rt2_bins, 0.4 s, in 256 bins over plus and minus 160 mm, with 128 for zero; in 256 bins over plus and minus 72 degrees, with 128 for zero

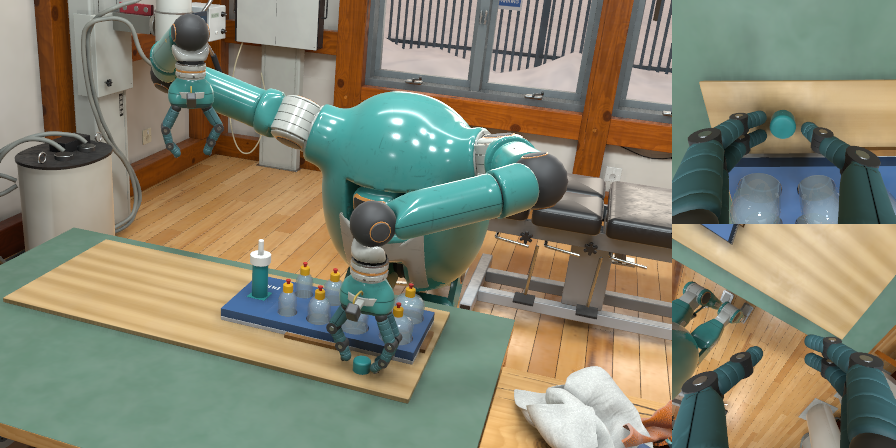R 332 -360 244, 0 0 -100, 59 -81 0, 46, tips 0 -32 145, 12 30 146, -12 31 147. L 600 137 35, 0 0 -100, 0 -100 0, 38, tips 0 28 145, 12 -27 146, -12 -27 146. Base. Camera 1638 483 690, -87 -34 -36, -39 92 6

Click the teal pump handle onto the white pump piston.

0 128 128 128 128 128 128 162 128 128 128 128 128 128 128 128 128 129 128 127 128 128 128 204 128 123 128 128 132 128 128 132 128 128 128 128
